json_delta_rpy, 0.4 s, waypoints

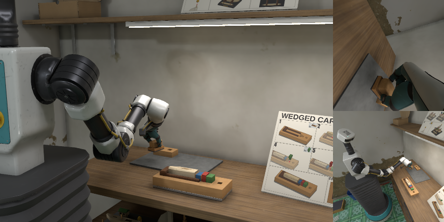R 678 -138 897, 49 -20 -85, 37 93 0, 14, tips 15 27 124, 15 66 125, 7 45 62, -10 43 56, -22 42 51. Base. Camera -807 -702 1374, 92 32 -21, 32 -95 -2

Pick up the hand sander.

{"arm": {"position": {"x": -63.1, "y": -68.2, "z": 18.9}, "rotation": {"roll": 0.8, "pitch": 0.0, "yaw": 3.9}, "grip": 0.00, "thumb": {"thumb_x": 1.9, "thumb_y": 20.9, "thumb_z": -6.0}, "index": {"index_x": 3.1, "index_y": -19.9, "index_z": -6.9}, "middle": {"middle_x": 0.0, "middle_y": 0.0, "middle_z": -0.1}, "ring": {"ring_x": -0.1, "ring_y": 0.6, "ring_z": -0.3}, "little": {"little_x": 0.3, "little_y": 0.2, "little_z": 0.1}}}
